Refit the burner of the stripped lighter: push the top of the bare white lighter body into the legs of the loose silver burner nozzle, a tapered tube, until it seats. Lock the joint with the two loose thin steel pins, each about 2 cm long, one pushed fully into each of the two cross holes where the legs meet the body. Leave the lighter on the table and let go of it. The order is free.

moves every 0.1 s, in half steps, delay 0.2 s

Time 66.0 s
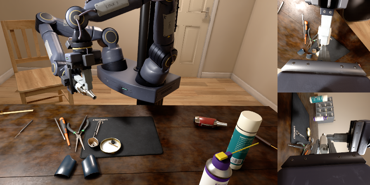C528 R459578404564502423501400499026e386540508 L464576399514598484577500564000e526490432

hold
hold
hold
L503502500
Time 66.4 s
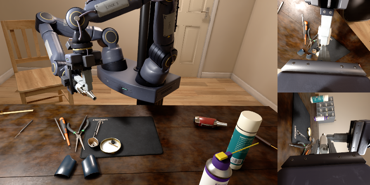C528 R460579404564503423502400498026e386540508 L464576399513598484577500564000e526490432

L504490499
L507480496501500501500
L510476490504500504532
L514482480510500510500
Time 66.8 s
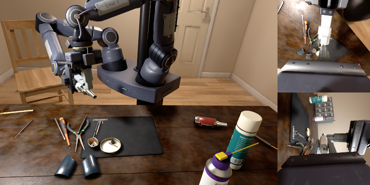C528 R460577404564500423500400500026e386540508 L465574399513598484577500564000e527490432

L517496478517500514500
L519506476517500514500
L514508480514500512500
L512506486511500509500
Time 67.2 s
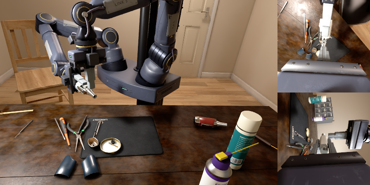C528 R460577404564499423500400500026e386541508 L468573394505600494577500564011e532490431

L509502492507500507500
L506500497
hold
hold
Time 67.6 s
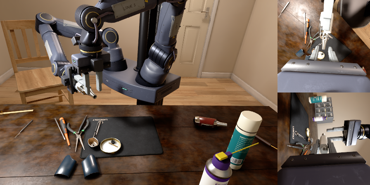C528 R460578404564500423500400500026e386541508 L470574392500600500577500564032e534491430

hold
L501508501
L501518501501500499500
L501522501
L501520501
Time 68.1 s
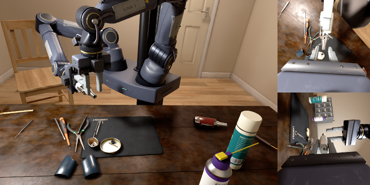C528 R460578404564500423500400500026e386541508 L470575392500600500577500564032e534491430

L501516501
L500512503
hold
hold
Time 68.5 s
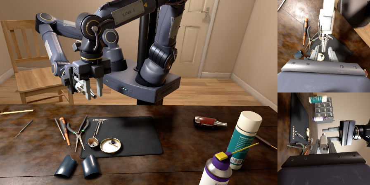C528 R460578404564500423500400500026e386541508 L470579392501600500577499564032e533492428

hold
L501498501500500500468
hold
hold
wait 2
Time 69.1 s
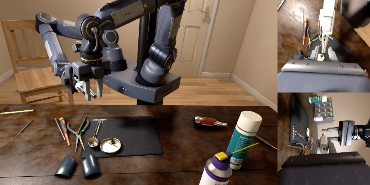C528 R460578404564500423500400500026e386541508 L470580392501600500577499564032e533492428

hold
hold
hold
R501498501500500500520
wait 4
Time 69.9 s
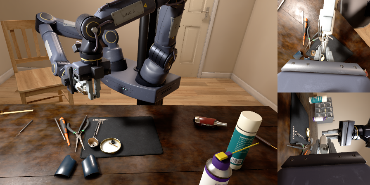C528 R460578404564500423500400500026e386540508 L470580392501600500577499564014e533492428

hold
hold
hold
R483500522 L512498489
R465500545 L523498475
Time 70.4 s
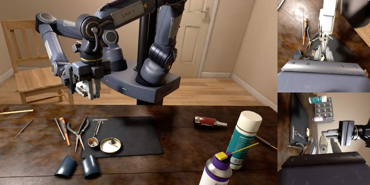C528 R460578404564500423500400500046e386540508 L470580392501600500577499564014e533492428

R455498557 L542502463500498500500
R458498554 L560508453500494500500
R468498542 L580518453500486500500
R480498528 L594526459500480500500e541502499
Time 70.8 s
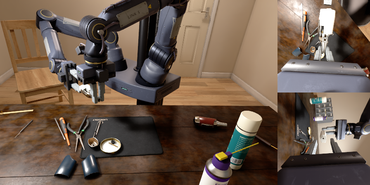C528 R451578414564500423500400500046e383536518 L478581385501600500576499565014e536492427

R491498514 L600530462500478500500
L600532462500476500500
L600532462500476500500
L597532465500478500500
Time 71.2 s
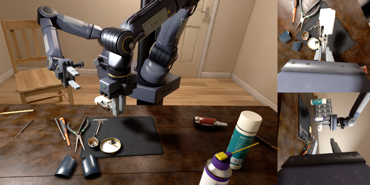C528 R449577418564500423500400500046e383534522 L498587376501600501564499577014e544493427

L590536469500480500500
L575544474500482500500
L546552484500488500500
L521556493
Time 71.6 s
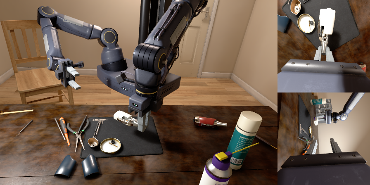C528 R449578418564500423500400500046e383534522 L516595369500600501552499585014e549494426

L503544500
L501532501
L500518503
L500512503
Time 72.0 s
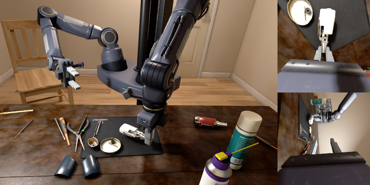C528 R449578417564500423500400500046e383534522 L519605367501600501550499586014e548498421

L499508501
L500506500
hold
hold
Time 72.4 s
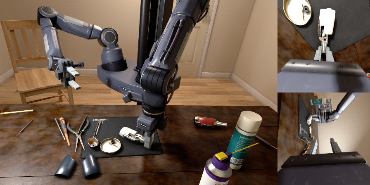C528 R449578417564500423500400500046e383534522 L519608368500600501550499586014e547499420

L500500503
hold
hold
L500500503500500500526
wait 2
L500500500
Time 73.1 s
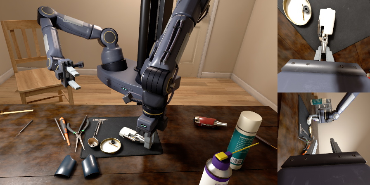C528 R449578417564500423500400500046e383534522 L519608368500600501550499586015e548499420

hold
hold
hold
hold
